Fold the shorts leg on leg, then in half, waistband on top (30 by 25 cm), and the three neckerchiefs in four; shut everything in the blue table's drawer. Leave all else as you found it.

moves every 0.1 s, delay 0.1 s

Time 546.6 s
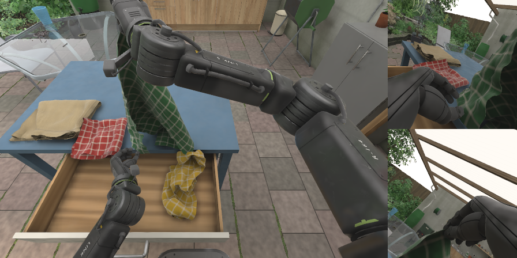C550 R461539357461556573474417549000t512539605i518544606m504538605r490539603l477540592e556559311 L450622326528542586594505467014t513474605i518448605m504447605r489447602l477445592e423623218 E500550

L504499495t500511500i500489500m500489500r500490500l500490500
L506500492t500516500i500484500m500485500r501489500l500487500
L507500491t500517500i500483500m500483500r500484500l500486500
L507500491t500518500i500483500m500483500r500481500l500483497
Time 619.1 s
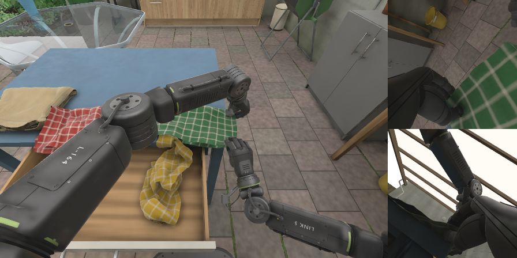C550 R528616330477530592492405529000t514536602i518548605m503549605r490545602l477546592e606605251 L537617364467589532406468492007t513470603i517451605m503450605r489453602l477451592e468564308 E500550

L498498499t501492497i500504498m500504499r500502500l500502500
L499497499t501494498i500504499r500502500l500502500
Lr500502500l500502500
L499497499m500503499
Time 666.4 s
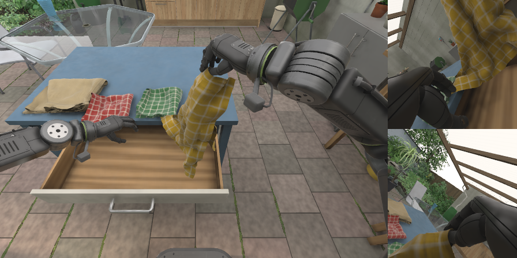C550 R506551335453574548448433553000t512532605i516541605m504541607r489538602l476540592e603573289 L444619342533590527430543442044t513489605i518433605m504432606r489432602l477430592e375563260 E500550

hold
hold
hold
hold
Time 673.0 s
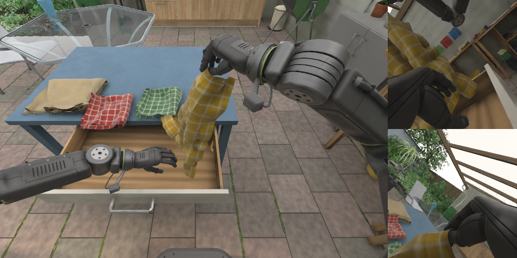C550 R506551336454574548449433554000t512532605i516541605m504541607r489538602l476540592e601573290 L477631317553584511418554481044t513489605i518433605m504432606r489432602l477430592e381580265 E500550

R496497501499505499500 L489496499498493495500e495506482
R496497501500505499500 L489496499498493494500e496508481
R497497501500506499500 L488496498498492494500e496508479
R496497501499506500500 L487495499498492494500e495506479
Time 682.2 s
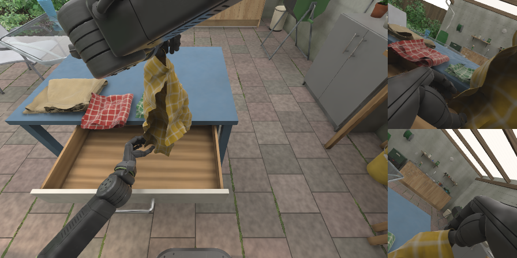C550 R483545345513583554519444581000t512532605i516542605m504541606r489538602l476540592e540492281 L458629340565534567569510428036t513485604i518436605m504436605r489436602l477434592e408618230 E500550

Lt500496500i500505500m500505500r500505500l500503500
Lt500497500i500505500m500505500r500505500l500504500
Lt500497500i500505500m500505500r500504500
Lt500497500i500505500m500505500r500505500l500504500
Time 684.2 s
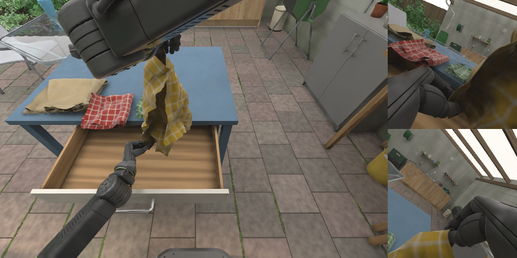C550 R483545345513583554519444581000t512532605i516542605m504541606r489538602l476540592e540492281 L458629340565534567569510428000t512468605i518459605m503460606r489462602l477460591e408618230 E500550

hold
Lt502481493
L501499500m500506497
hold
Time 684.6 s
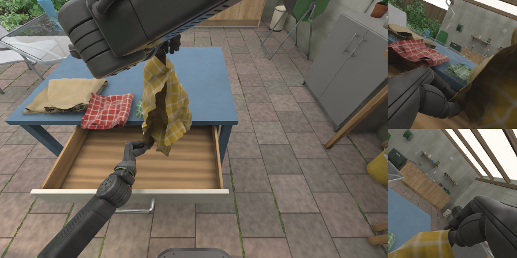C550 R483545345513583554519444581000t512532605i516542605m504541606r489538602l476540592e540492281 L458629340565534567569510428000t513468605i519460605m504461606r489462602l477460591e408618230 E500550

Li498508497
L500499500
L500499500
L500499501
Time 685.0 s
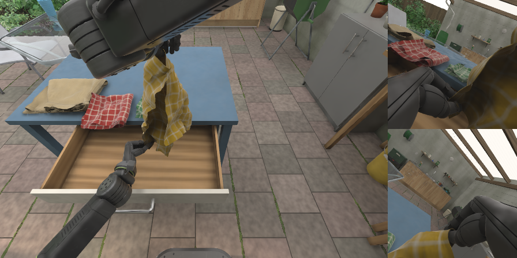C550 R483545345513583554519444581000t512532605i516542605m504541606r489538602l476540592e540492281 L458629341565534567569510428000t513467605i519459605m502462606r489462602l477460591e408618230 E500550

hold
hold
hold
L501499500
hold
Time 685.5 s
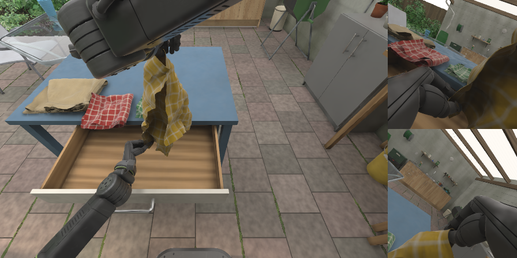C550 R483545345513583554519444581000t512532605i516542605m504541606r489538602l476540592e540492281 L458629341565534567569510428000t513467605i519459605m502462606r489462602l477460591e408618231 E500550

hold
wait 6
R505500499501498500500 L498496498501501503500
R509500499501495501500 L495492497503503505500
R513500499502492501500 L491488497504504507500
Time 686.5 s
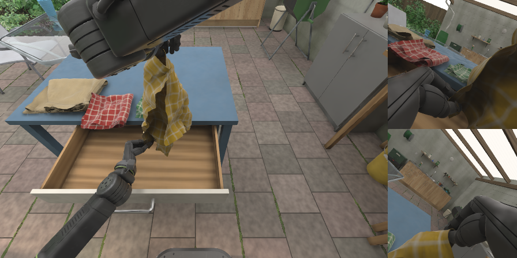C550 R483545345512583555518444581000t512532605i516542605m504541606r489538602l476540592e541492281 L458628341565535567568512428000t513467605i519459605m502462606r489462602l477460591e406617231 E500550

R515501498502490501500 L490486496505504508500
R516502498502489501500e525495497 L489484496505504509500
R517504497502488501500 L488483496506505510500
R519504497502488501500 L487481496507505511500
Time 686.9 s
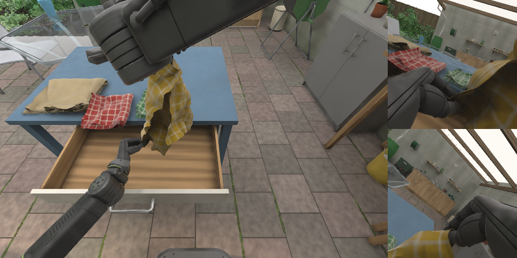C550 R487546345505582557510442581000t512532605i516542605m504541606r489538602l476540592e550490280 L454624340565537566563521426000t513467605i519459605m502462606r489462602l477460591e400613230 E500550

R520505497502487501500 L487479496507506511500
R522507498502486501500 L488478496507506512500
R523508498503484501500 L489476497508506513500
R524509498503484501500 L490475497508506513500e482481501
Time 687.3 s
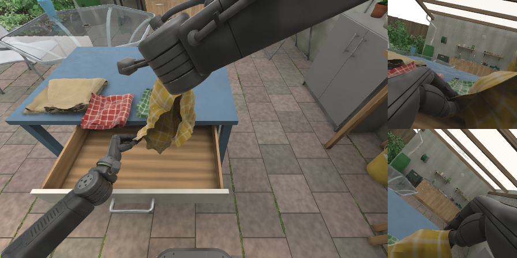C550 R493548344495580560498440580000t512532605i516541605m504541606r489538602l476540592e562491280 L450618339564541565554535424000t512467605i519459605m502462606r489462602l477460591e393606230 E500550

R524510497503483501500 L491474498509507514500e482480502
R524511497503483501500 L494473498509507514500e482479504
R524512497503483501500 L496472498509507515500e481477506
R525514497502484501500e556533505 L498471499509507515500e482476508
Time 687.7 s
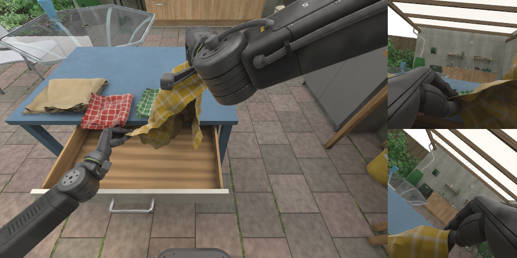C550 R500551344483578560483437576000t512532605i516541605m504541606r489538602l476540592e578496281 L446609339563544564542550424000t512466605i519459605m502461606r489462602l477460591e386599231 E500550

R527516497502485501500e559542505 L499469500509507515500e482475510
R529518497502486501500e561550503 L501468501509507515500e483473512
R531520497503486501500e559553497 L502468502509507515500e483472513
R531523496503486501500e555555492 L501467502509507515500e484470514
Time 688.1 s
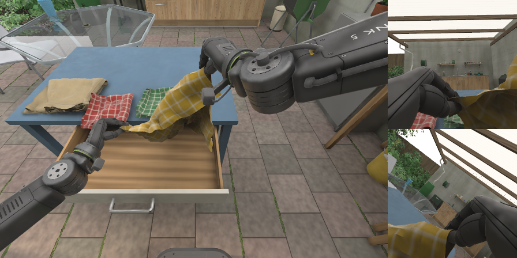C550 R508556343472576558471435570000t512532605i516541605m504541606r489538602l476540592e597511282 L446599339560549564526564427000t512466605i519459605m502461606r489462602l477460591e380590235 E500550

R530525496503486501500e550556487 L501467503509507515500e485469514
R527526497502486501500e544556484 L501466503509507515500
R525527498502487501500e535550483 L501466504509508515500
R521529498502487501500 L501466504509507515500e488462514
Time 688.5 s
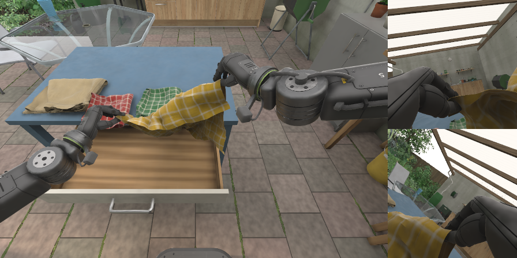C550 R517565342462574555461433563000t512532605i516541605m504541606r489538602l476540592e613529277 L446589340556552564508574433000t512466605i519459605m502461606r489462602l477460591e375579240 E500550

R517530498502487501500 L501466504508507514500
R511531497502488501500 L502467504508506512500
R508532498502490501500 L503467505507505510500
R504533497502492500500 L506467505506505509500
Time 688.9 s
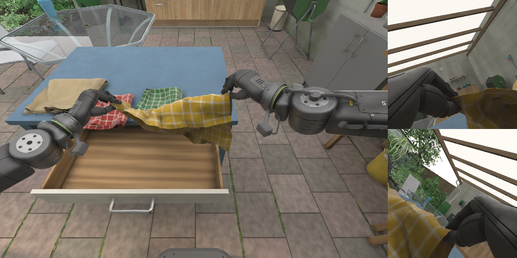C550 R522575342453572551453431555000t512532605i516541605m504541606r489538602l476540592e618542273 L446578342553555565491580440000t512466605i519459605m502461606r489462602l477460591e372568244 E500550

R502533497501494500500 L509468505505504508500
R501529497 L510472505504504507500
R501525497500497500500 L510477504503503506500
R501522497500497500500 L509479504503502505500
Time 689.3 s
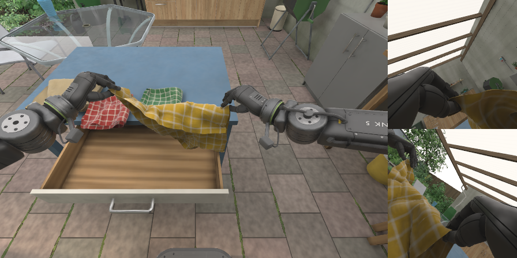C550 R523585341450572549449430551000t512532605i516541605m504541606r489538602l476540592e619551273 L449568344551556566481581445000t512466605i519459605m502461606r489462602l477460591e372562248 E500550

R500521497501497500500 L509481503503502504500
R501520497e500516501 L509481503503502504500e500480512
R500520497501498501500e500516501 L509482503503502504500e501479512
R500521497500498501500 L509482504502502504500
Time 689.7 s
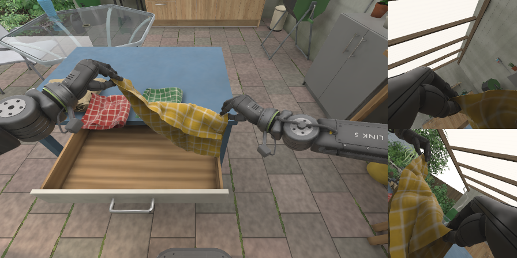C550 R523593340449571548448430549000t512532605i516541605m504541606r489538602l476540592e619557272 L452563346550556566475582449000t512466605i519459605m502461606r489462602l477460591e372556252 E500550

R500523497500497500500 L510480504503502504500
R500525496500497500500 L511479505503502505500
R500525496 L511479505503502505500
R501521497501498500500 L509482504502502505500
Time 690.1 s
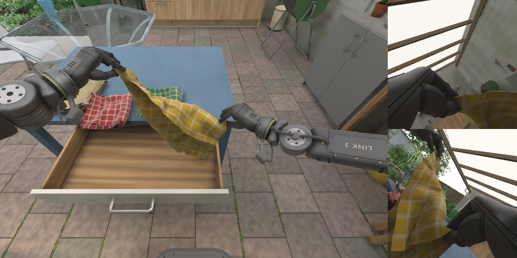C550 R523600339447571546447430547000t512532605i516541605m504541606r489538602l476540592e619563272 L456556347549556567470582452000t512466605i519459605m502461606r489462602l477460591e373548256 E500550

R500513498 L506488502501501503500
hold
hold
R500500499
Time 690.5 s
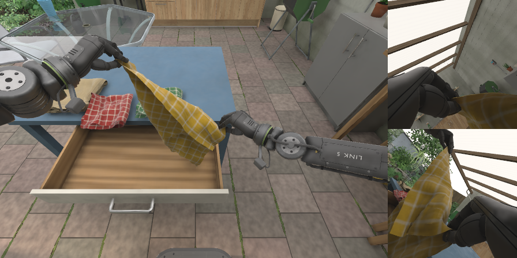C550 R523605339446571546446429546000t512532605i516541605m504541606r489538602l476540592e619566271 L457553348548557567467582453000t512466605i519459605m502461606r489462602l477460591e374543258 E500550

hold
L500499498
hold
hold
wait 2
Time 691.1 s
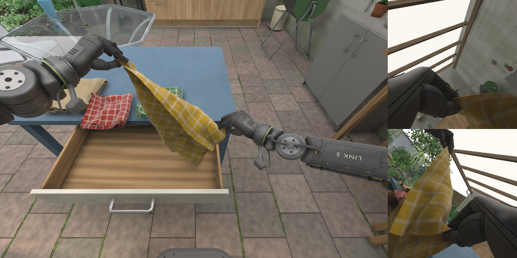C550 R523605339446571546446429546000t512532605i516541605m504541606r489538602l476540592e619566271 L457553348548557567467582453000t512466605i519459605m502461606r489462602l477460591e374543257 E500550

hold
R499499498
L500499499
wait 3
R497501499
R493504498
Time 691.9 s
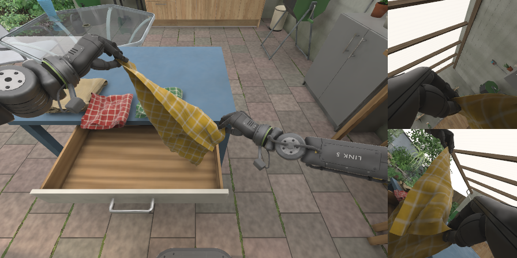C550 R523605339446571546446429546000t512532605i516541605m504541606r489538602l476540592e619566272 L457553348548557567467582453000t512466605i519459605m502461606r489462602l477460591e374543257 E500550

R488508498500499500500
R485510497
R482512497
R481513497500499500500
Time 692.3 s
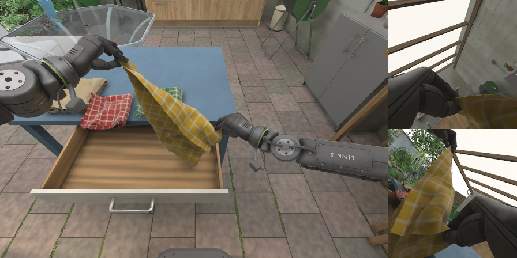C550 R519608338446571545446429546000t512532605i516541605m504541606r489538602l476540592e616568275 L457553348547557567467582453000t512466605i519459605m502461606r489462602l477460591e374543257 E500550

R480514496e486507517
R479514496500499500500
R479513496
R479513496500499500500
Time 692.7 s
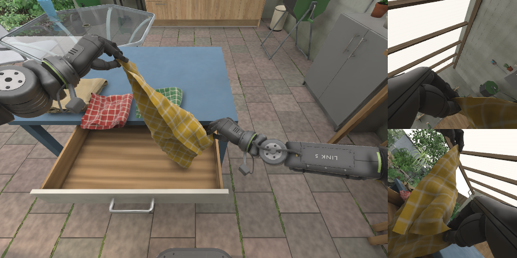C550 R512613338445571545445429545000t512532605i516541605m504541606r489538602l476540592e612571280 L457553348547557567467582453000t512466605i519459605m502461606r489462602l477460591e374543257 E500550

R481512497500499500500
R482512497
R485510497500499500500
R488509497
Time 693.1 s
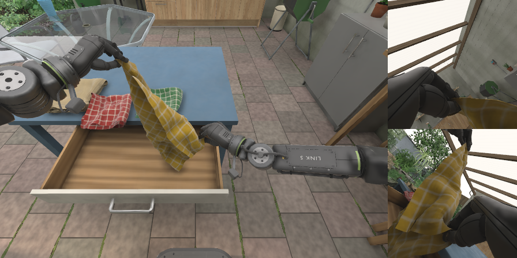C550 R505617337445571544445429545000t512532605i516541605m504541606r489538602l476540592e607575284 L457553348548557567467582453000t512466605i519459605m502461606r489462602l477460591e374543257 E500550

R492505498
hold
hold
hold
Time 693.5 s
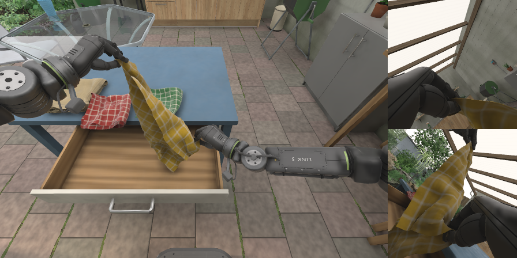C550 R503619337445571544445430544000t512532605i516541605m504541606r489538602l476540592e606576285 L457553348548557567467582453000t512466605i519459605m502461606r489462602l477460591e374543257 E500550

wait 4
Rt502514495i501496498m499499498r499505501l499504501
Rt501498498i502510501m499512500r498516502l498516502
Rt501484499i501521500m499522499r499521501l499522501
Rt501480500i500521500m500518500r501521499l501520499
Ri500516499m500514499r501512499
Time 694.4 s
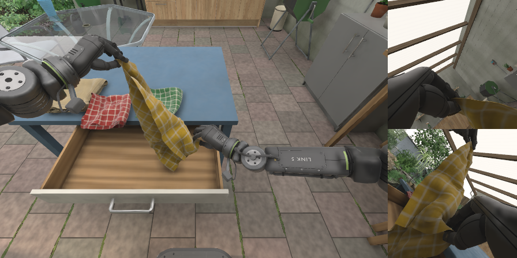C550 R503619337445571544445430544019t513524605i518555606m503557606r488556603l475558593e606576285 L457553348548557567467582453000t512466605i519459605m502461606r489462602l477460591e374543257 E500550

Rt500493500r501507499l502507499
Rr501503500
Rm500501500
hold
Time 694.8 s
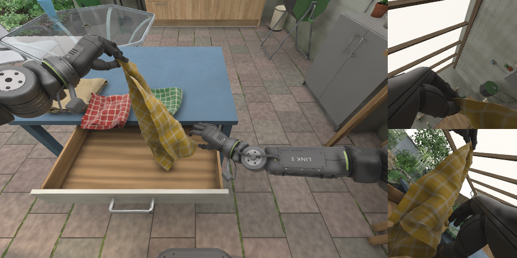C550 R503619337445571544445430544040t513513605i518566605m503566605r489566602l477567592e606576285 L457553348548557567467582453000t512466605i519459605m502461606r489462602l477460591e374543257 E500550

hold
hold
hold
hold
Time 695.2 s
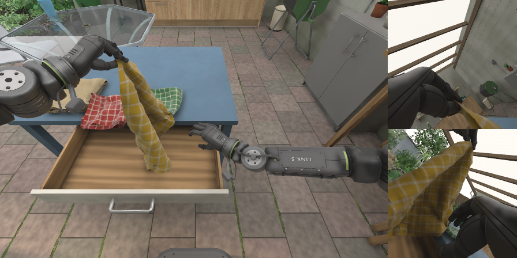C550 R503619337445571544445430544040t513513605i518566605m503566605r490566602l477568592e606576285 L457553348548557567467582453000t512466605i519459605m502461606r489462602l477460591e374543257 E500550

hold
hold
hold
hold
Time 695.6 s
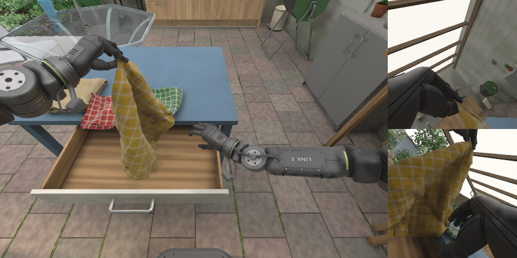C550 R503619337445571544445430544040t513513605i518566605m503566605r490566602l477568592e606576285 L457553348548557567467582453000t512466605i519459605m502461606r489462602l477460591e374543257 E500550

hold
hold
R505498496
R509497493
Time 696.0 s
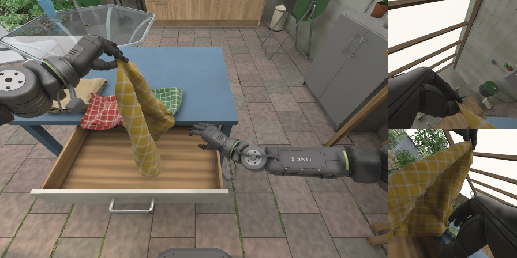C550 R503619337445571544445430544040t513513605i518566605m503566605r490566602l477568592e606576285 L457553348548557567467582453000t512466605i519459605m502461606r489462602l477460591e374543257 E500550

R514496490e512494490
R518495488e515492487
R521495487
R524494487
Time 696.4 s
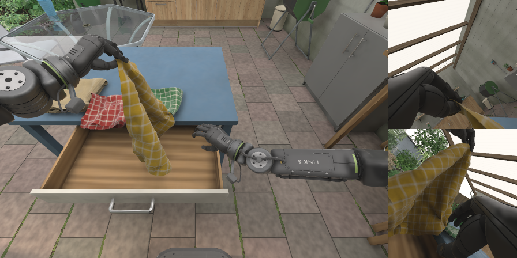C550 R507618333445571544445430544040t513513605i518566605m503566605r490566602l477568592e610574281 L457553348548557567467582453000t512466605i519459605m502461606r489462602l477460591e374543257 E500550

R526495487
R527495487
R527496488
R526496489
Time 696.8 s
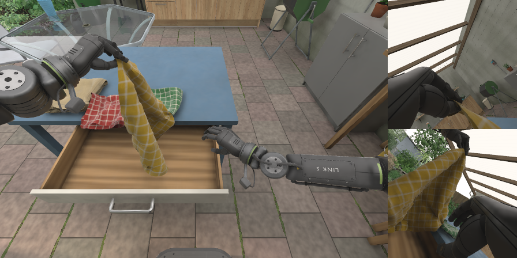C550 R516616329445571544445430544040t513513605i518566605m503566605r490566602l477568592e617572272 L457553348548557567467582453000t512466605i519459605m502461606r489462602l477460591e374543257 E500550

R525497490
R523498491
R521499492
R517499493
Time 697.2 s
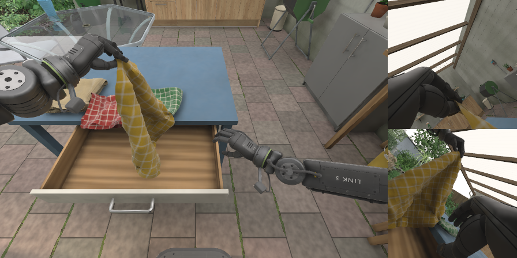C550 R524615326445571544445429544040t513513605i518566605m503566605r490566602l477568592e621570264 L457553348548557567467582453000t512466605i519459605m502461606r489462602l477460591e374543257 E500550

R511499495
hold
hold
hold
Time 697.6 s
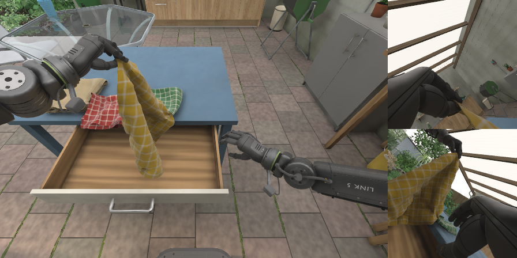C550 R527615325445571544445429544040t513513605i518566605m503566605r490566602l477568592e623569261 L457553348548557567467582453000t512466605i519459605m502461606r489462602l477460591e374543258 E500550

hold
hold
hold
hold
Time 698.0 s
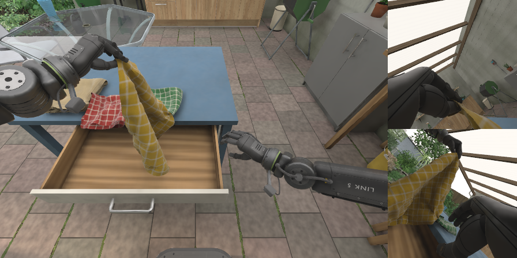C550 R527615325445571544445429544040t513513605i518566605m503566605r490566602l477568592e623569261 L457553348548557567467582453000t512466605i519459605m502461606r489462602l477460591e374543258 E500550

hold
hold
hold
hold
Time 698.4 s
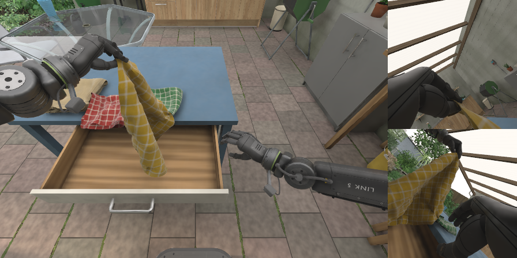C550 R527615325445571544445429544040t513513605i518566605m503566605r490566602l477568592e623569261 L457553348548557567467582453000t512466605i519459605m502461606r489462602l477460591e374543257 E500550

hold
hold
hold
hold
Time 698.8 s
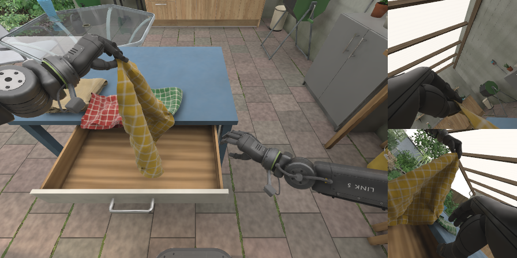C550 R527615325445571544445429544040t513513605i518566605m503566605r490566602l477568592e623569261 L457553348548557567467582453000t512466605i519459605m502461606r489462602l477460591e374543257 E500550

hold
hold
hold
hold
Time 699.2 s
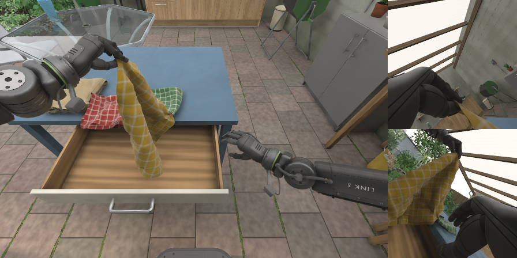C550 R527615325445571544445429544040t513513605i518566605m503566605r490566602l477568592e623569261 L457553348548557567467582453000t512466605i519459605m502461606r489462602l477460591e374543257 E500550

hold
hold
hold
hold
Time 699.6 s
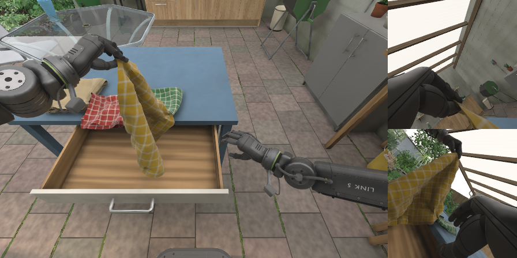C550 R527615325445571544445429544040t513513605i518566605m503566605r490566602l477568592e623569261 L457553348548557567467582453000t512466605i519459605m502461606r489462602l477460591e374543257 E500550

hold
hold
hold
hold
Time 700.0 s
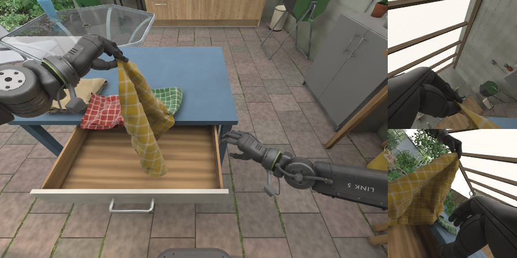C550 R527615325445571544445429544040t513513605i518566605m503566605r490566602l477568592e623569261 L457553348548557567467582453000t512466605i519459605m502461606r489462602l477460591e374543257 E500550

hold
L502498498500501500500
L506495497500504500500e502493503
L511491494500508500500e503490504
